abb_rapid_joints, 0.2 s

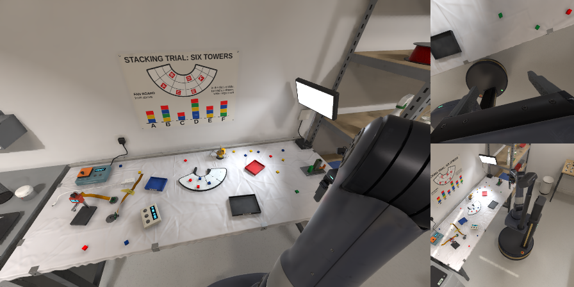R joints 51 21 90 0 69 -51, 314 -319 253, 0 0 -100, 0 -100 0, 110. Torso joints 470. Base. Head -8 38. Camera 27 139 759, 78 -11 -62, -14 -99 0
MoveAbsJ [51.5,21.2,89.7,0.0,69.2,-51.5], vmax, fine, tool0;
g_MoveTo 110.0;
Set_torso [469.8];
Set_base [0.0,0.0,0.0];
Set_head [-7.9,37.9];

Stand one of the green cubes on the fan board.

Set_base [43.6,-36.2,0.5];
